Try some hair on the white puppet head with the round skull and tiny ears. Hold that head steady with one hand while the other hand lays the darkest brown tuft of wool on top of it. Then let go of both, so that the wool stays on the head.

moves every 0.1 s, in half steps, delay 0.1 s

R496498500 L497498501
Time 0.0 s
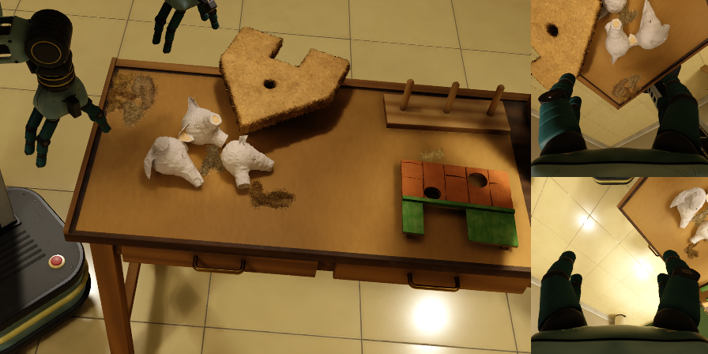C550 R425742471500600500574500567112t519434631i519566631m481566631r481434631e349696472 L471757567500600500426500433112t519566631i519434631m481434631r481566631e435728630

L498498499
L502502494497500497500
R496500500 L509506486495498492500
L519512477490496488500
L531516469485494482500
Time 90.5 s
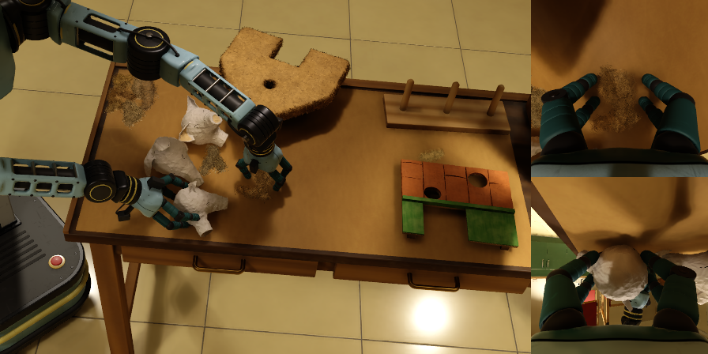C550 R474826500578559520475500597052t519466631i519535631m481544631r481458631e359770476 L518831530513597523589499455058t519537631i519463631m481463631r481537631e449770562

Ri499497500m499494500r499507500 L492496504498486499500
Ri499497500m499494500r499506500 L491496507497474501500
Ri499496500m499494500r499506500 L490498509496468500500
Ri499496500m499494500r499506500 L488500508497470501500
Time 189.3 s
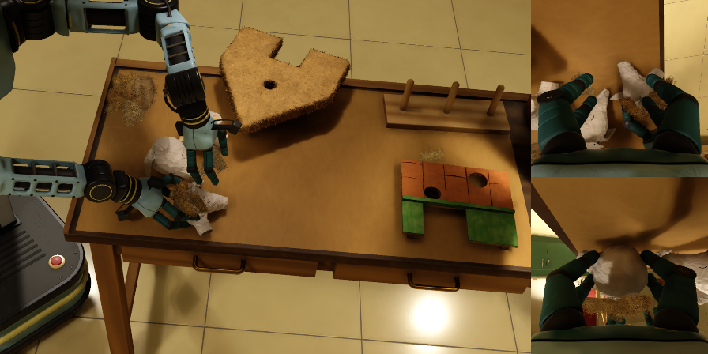C550 R474827500578559520475500597053t519466631i519535631m481544631r481458631e359770476 L488805513524597495479500402068t519542631i519458631m481458631r481542631e453763589

L494532515
L488520515
L481510516
L477506515e498496516
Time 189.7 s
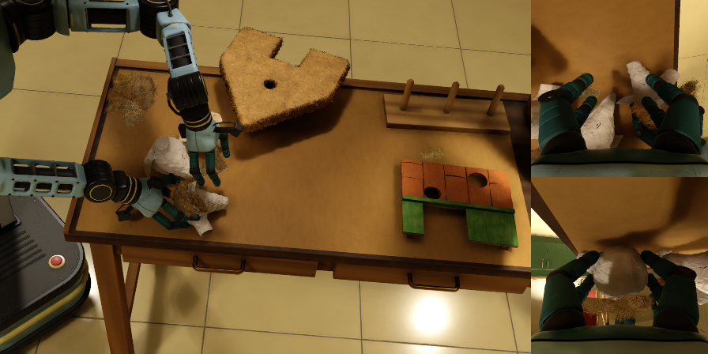C550 R474827500578559520475500597053t519466631i519535631m481544631r481458631e359770476 L488811517524597495479500402068t519542631i519458631m481458631r481542631e452765593

L476502512r500501500
L475502510
L476502508
L476502506
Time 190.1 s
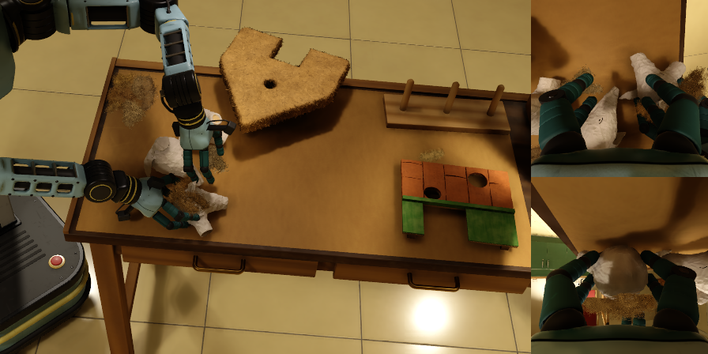C550 R474827500578559520475500597053t519466631i519535631m481544631r481458631e359770476 L484812519524597495479500402068t519542631i519458631m481458631r481542631e452765596

L483500504
hold
hold
hold
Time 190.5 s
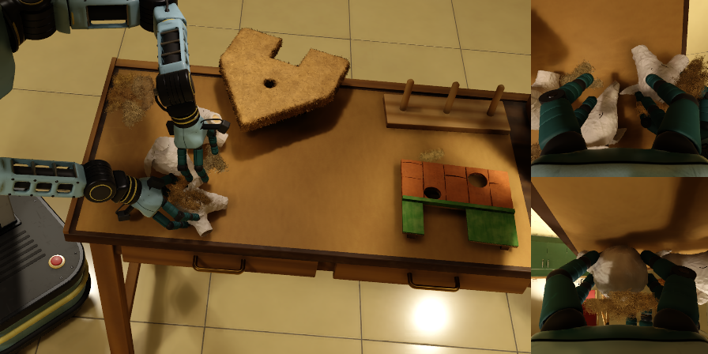C550 R474827500578559520475500597053t519466631i519535631m481544631r481458631e359770476 L481812520524597495479500402068t519542631i519458631m481458631r481542631e451765598

hold
hold
L496498499
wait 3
L506482500t500496500i500504500m500504500r500496500
L515466499t500493500i500509500m500509500r500491500
L517448483503498499500t500497500i500504500m500503500r500497500
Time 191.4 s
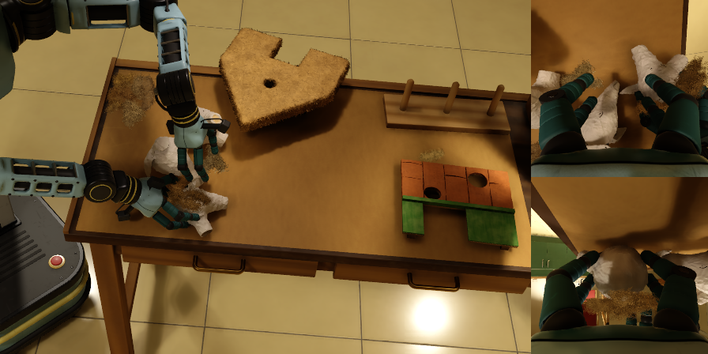C550 R474827500578559520475500597053t519466631i519535631m481544631r481458631e359770476 L482811520524597495479500402065t519540631i519459631m481460631r481540631e452765597

L510444461507496494500t500491500i500512499m500513499r500488499
L500456425511492489500t500501500i500499500m500499500r500502500
L494476397514488484500
L489492387516488480500i500495500m500494500
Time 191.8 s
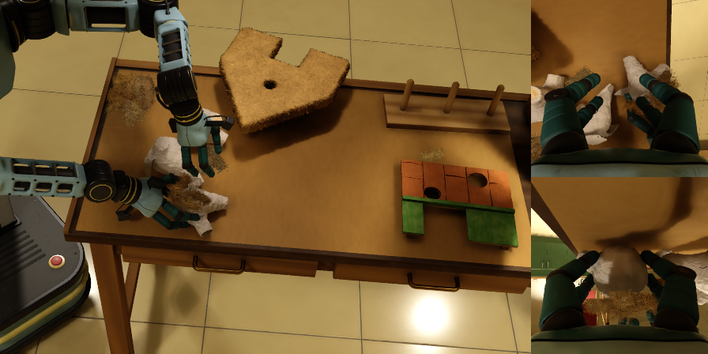C550 R474827500578559520475500597053t519466631i519535631m481544631r481458631e359770476 L484803512527596500482505402052t519535631i519466631m481467631r481534631e453762589

L488498395515488482500
L491508422509492486500
L493516450505496491500
L495516474
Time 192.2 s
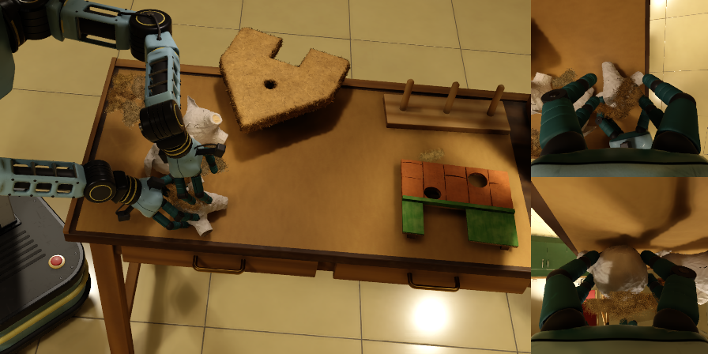C550 R474827500578559520475500597053t519466631i519535631m481544631r481458631e359770476 L483803496534593510489514402059t519538631i519462631m481462631r481538631e451761567

hold
hold
hold
hold
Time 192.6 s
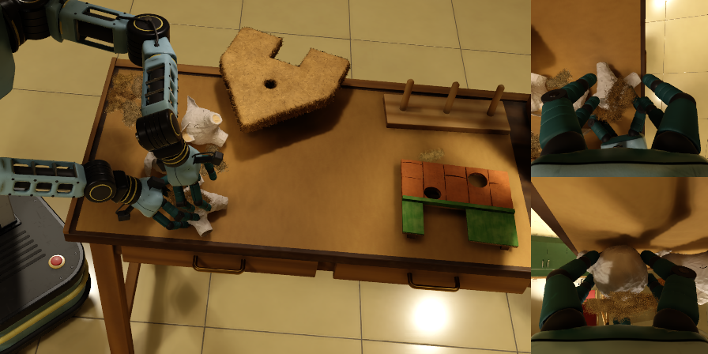C550 R474827500578559520475500597053t519466631i519535631m481544631r481458631e359770476 L483805494536593510489515402059t519538631i519462631m481462631r481538631e450761563

hold
hold
hold
L501512503498498499500t500499500i500501500m500501500r500499500
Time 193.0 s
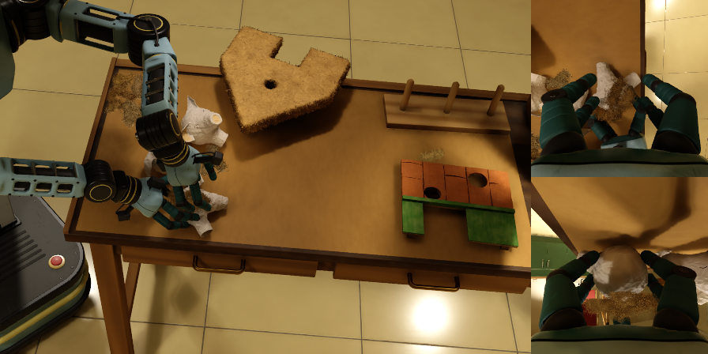C550 R474827500578559520475500597053t519466631i519535631m481544631r481458631e359770476 L483805494536593510489515402059t519538631i519462631m481462631r481538631e450761563

L502522505496496500500
L502528505
L499524502
L497518501
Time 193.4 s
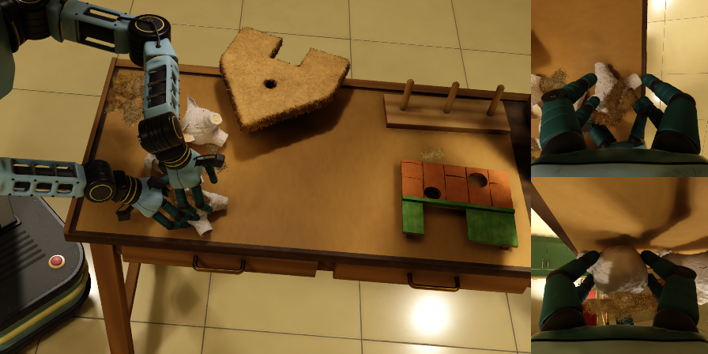C550 R474827500578559520475500597053t519466631i519535631m481544631r481458631e359770476 L483808494535593509491513401058t519537631i519463631m481463631r481537631e450763565

L496514499
hold
hold
hold
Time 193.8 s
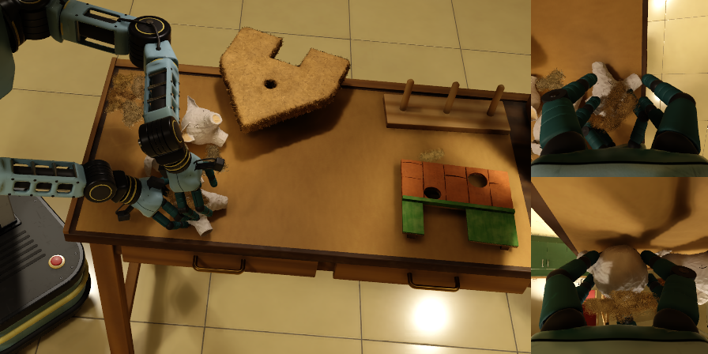C550 R474826500578559520475501597053t519466631i519535631m481544631r481458631e359770476 L483811494535593509491513401058t519537631i519463631m481463631r481537631e450764565

L497500501
hold
hold
Lm500499500
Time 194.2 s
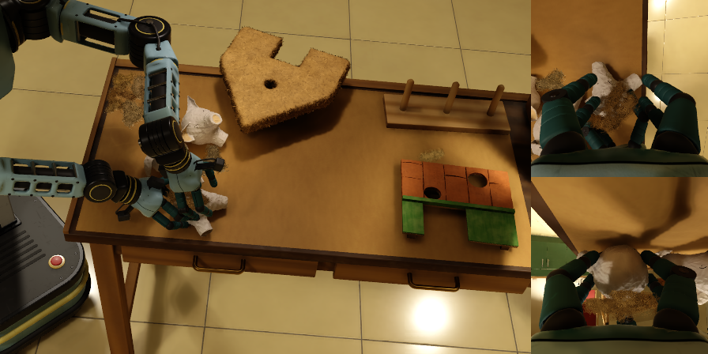C550 R474826500578559520475501597053t519466631i519535631m481545631r481458631e359770476 L483811494535593509491513401058t519537631i519463631m481463631r481537631e450764565

Lt500494500i500506500m500506500r500494500
L497500501500502500500t500488500i500512500m500512500r500488500
L496500500500504500500t500488500i500512500m500512500r500488500
L493500502503508499500t500488500i500512500m500512500r500488500
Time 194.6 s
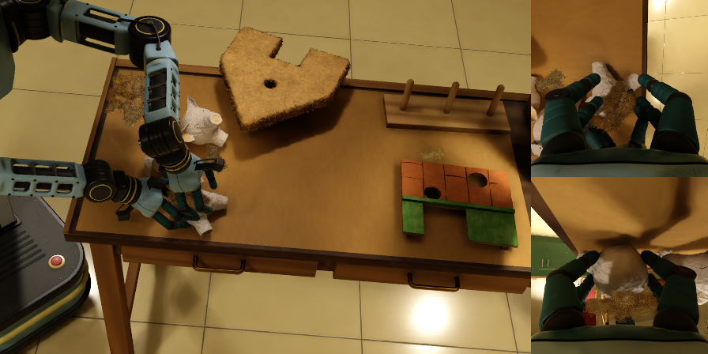C550 R474827500578559520475501597053t519466631i519535631m481545631r481458631e359770476 L483811494535593509490513401048t519532631i519467631m481468631r481533631e450764565

L491498501503512499500t500488500i500513500m500512500r500487500
L494498500503512499500t500497499i500506498m500505499r500494498
Lt500488496i500519493m500518494r500481493
L497500501500504500500t500497499i500505498m500505498r500495498
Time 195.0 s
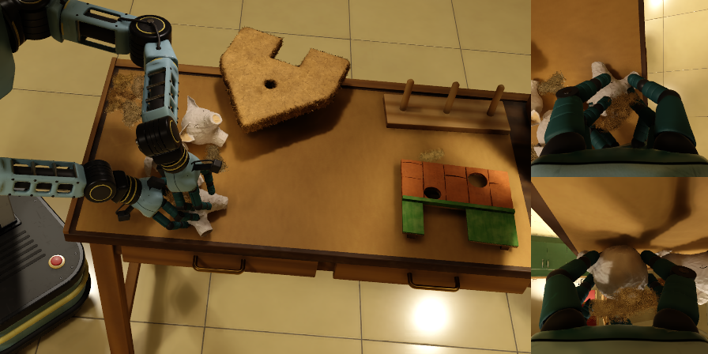C550 R474827500578559520475500597053t519466631i519535631m481544631r481458631e359770476 L482811494536593508484515402021t519519631i519482631m481481631r481519631e451764566

L497500501500502500500t500488497i500517494m500517494r500483494
Lt500502502i500496503m500497503r500504503
Lt500496499i500506498m500507498r500493498
Lt500505503i500491504m500492504r500508504
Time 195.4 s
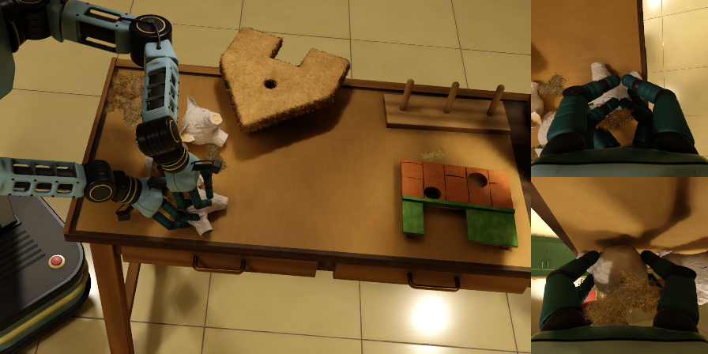C550 R474827500578559520475500597053t519466631i519535631m481544631r481458631e359770476 L482811494536593508483515403003t519511629i519492628m481491628r481509628e451764566

hold
Lt500504502i500493503m500493503r500507503
hold
hold
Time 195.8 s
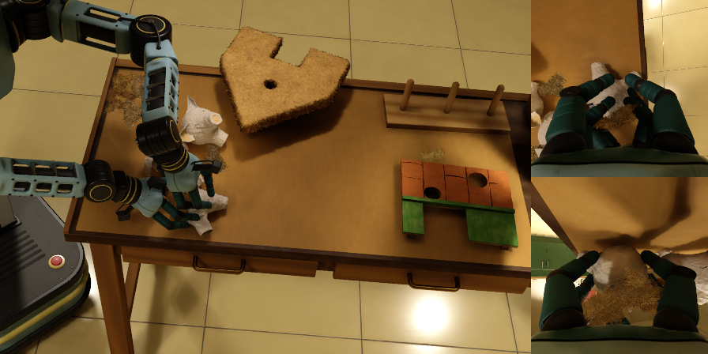C550 R474827500578559520475500597053t519466631i519535631m481544631r481458631e359770476 L482811494536593508483515403013t519515631i519486631m481486631r481514631e451764566

hold
hold
L510490497t500507500i500493500m500493500r500507500
L521482495
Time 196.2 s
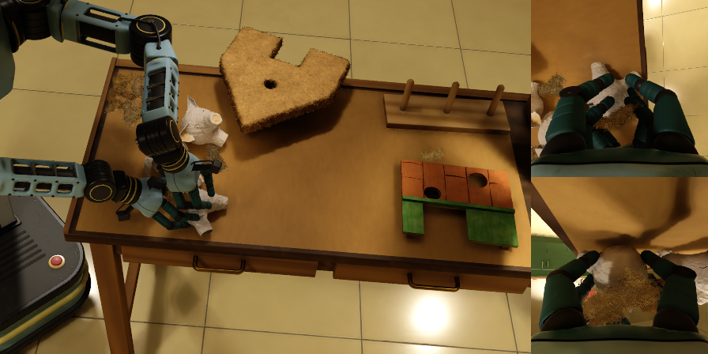C550 R474827500578559520475500597053t519466631i519535631m481544631r481458631e359770476 L482811494536593508483515403014t519515631i519485631m481485631r481515631e451764566

L526476495498504499500
L521478495494508500500i500497500
L511482500488516504500
L503488503481522506500
